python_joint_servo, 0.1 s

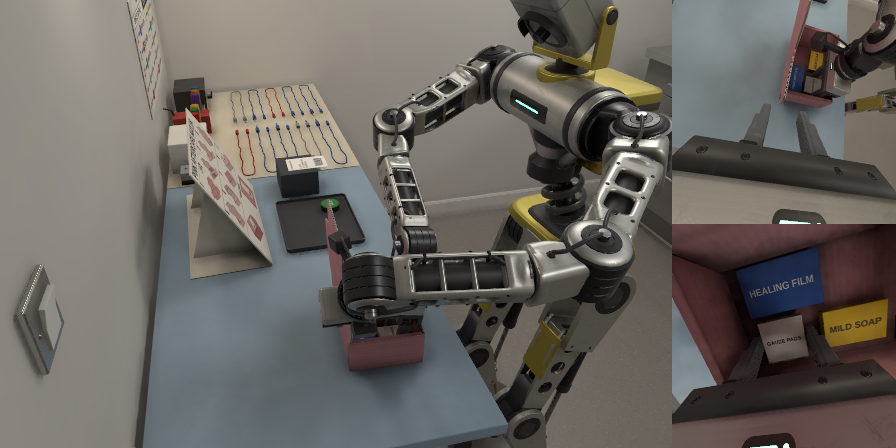R joints 77 -13 -110 66 74 -69 94, 420 119 21, 17 -2 -98, -15 -99 0, 60. L joints 77 43 -71 56 114 -92 -85, 541 249 205, -10 -60 -79, -99 15 2, 37. Torso joints 451. Base. Camera 744 890 789, -23 -82 -52, -96 29 -3
right.servo_j([1.336, -0.219, -1.925, 1.153, 1.288, -1.210, 1.647])
right.gripper.move(0.060)
left.servo_j([1.345, 0.748, -1.236, 0.976, 1.994, -1.599, -1.488])
left.gripper.move(0.037)
torso.move(0.451)
base.move(0.000, 0.000, 0.000)

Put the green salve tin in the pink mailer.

right.servo_j([1.351, -0.213, -1.914, 1.171, 1.294, -1.223, 1.651])
right.gripper.move(0.069)
